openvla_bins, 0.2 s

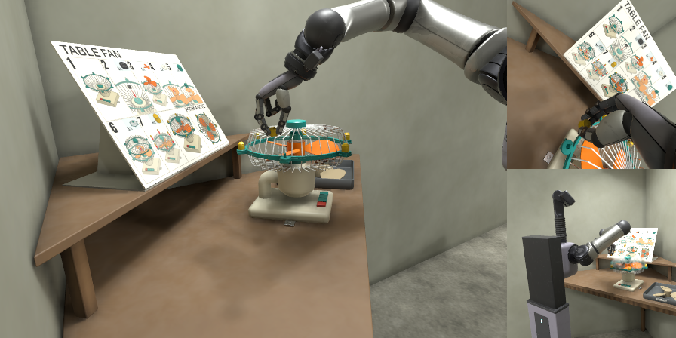R 40 -80 637, 5 96 27, -93 -6 36, 7, tips 12 28 104, 20 48 105, 6 49 105, -9 36 47. Base. Camera 1096, -4 -96 -27

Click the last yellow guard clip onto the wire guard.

137 138 135 128 122 126 0 128 128 128 128 128 128 128 128 128 128 128 128 128 128 128
